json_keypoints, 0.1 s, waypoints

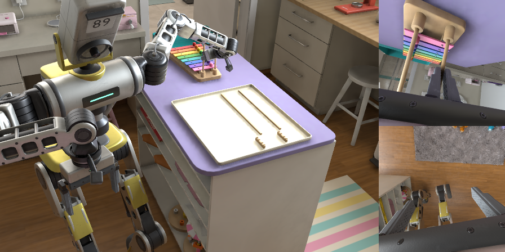R 363 -176 1018, 0 0 -100, 0 -100 0, 110. L -232 705 903, -82 8 -57, -9 -100 -1, 7. Base. Camera 1034 -448 1719, -62 53 -58, 63 77 2
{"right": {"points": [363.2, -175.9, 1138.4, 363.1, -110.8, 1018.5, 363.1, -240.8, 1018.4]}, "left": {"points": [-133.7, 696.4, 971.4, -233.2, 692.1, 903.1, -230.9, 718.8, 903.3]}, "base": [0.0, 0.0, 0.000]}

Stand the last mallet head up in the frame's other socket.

{"right": {"points": [362.9, -176.6, 1138.5, 362.8, -111.5, 1018.6, 362.8, -241.5, 1018.5]}, "left": {"points": [-133.8, 696.4, 966.5, -232.9, 695.5, 898.1, -231.2, 715.4, 898.3]}, "base": [0.8, 0.0, 0.000]}
